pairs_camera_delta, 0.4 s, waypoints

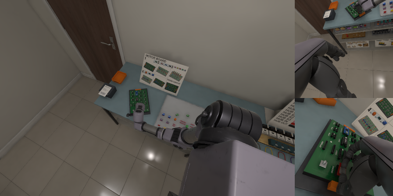R -82 109 978, -6 41 91, 6 -91 42, 4, tips 16 32 109, 22 59 109, 5 45 63, -12 42 56, -28 39 51. L -290 487 373, 18 63 75, 14 74 -66, 96, tips 15 12 123, 26 -105 124, 5 -106 125, -16 -106 122, -40 -102 103. Base. Head -64 60. Camera 936, 0 -50 -87

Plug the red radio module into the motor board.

R: position x=+0 y=+1 z=+4 rotation rx=-7.1 ry=+0.6 rz=-0.4 grip=-4 thumb thumb_x=+2 thumb_y=+14 thumb_z=-6 index index_x=-1 index_y=-10 index_z=-4 middle middle_x=+0 middle_y=+0 middle_z=+0 ring ring_x=+0 ring_y=+1 ring_z=-1 little little_x=+0 little_y=+1 little_z=+0 | L: position x=+0 y=+0 z=+0 thumb thumb_x=+0 thumb_y=+0 thumb_z=+0 middle middle_x=+0 middle_y=+0 middle_z=+0 | base forward=+0 left=+0 turn_left=+0.0
